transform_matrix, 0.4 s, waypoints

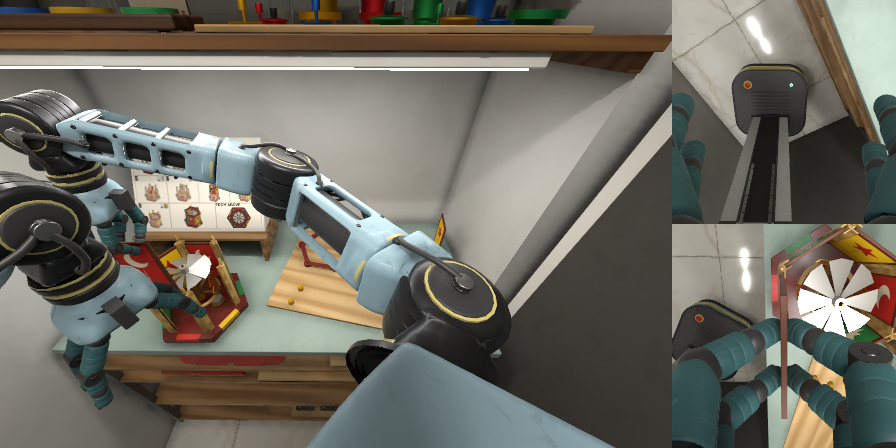R 594 -157 1141, 7 3 -100, 52 -86 1, 0, tips 19 -7 130, 19 7 130, -19 6 131, -19 -7 130. L 403 -80 1114, 0 0 -100, 0 -100 0, 112, tips 19 66 131, 19 -66 131, -19 -66 131, -19 66 131. Base. Head -60 39. Camera 98 -75 1458, 39 -67 -63, -86 -50 0
right matrix: 0.853 0.517 0.073 0.594 0.517 -0.856 0.028 -0.157 0.077 0.014 -0.997 1.141; gripper: 0.000; thumb: 0.019 -0.007 0.130; index: 0.019 0.007 0.130; middle: -0.019 0.006 0.131; ring: -0.019 -0.007 0.130
left matrix: 1.000 0.000 -0.002 0.403 0.000 -1.000 0.002 -0.080 -0.002 -0.002 -1.000 1.114; gripper: 0.112; thumb: 0.019 0.066 0.131; index: 0.019 -0.066 0.131; middle: -0.019 -0.066 0.131; ring: -0.019 0.066 0.131
base: 0.000 0.000 0.000
head: -1.044 0.684

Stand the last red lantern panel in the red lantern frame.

right matrix: 0.853 0.518 0.072 0.593 0.517 -0.856 0.028 -0.157 0.077 0.013 -0.997 1.028; thumb: 0.019 0.015 0.117; index: 0.019 -0.027 0.104; middle: -0.019 -0.029 0.103; ring: -0.019 0.027 0.104
left matrix: 1.000 0.000 -0.002 0.403 0.000 -1.000 0.003 -0.080 -0.002 -0.003 -1.000 1.114
head: -1.041 0.685
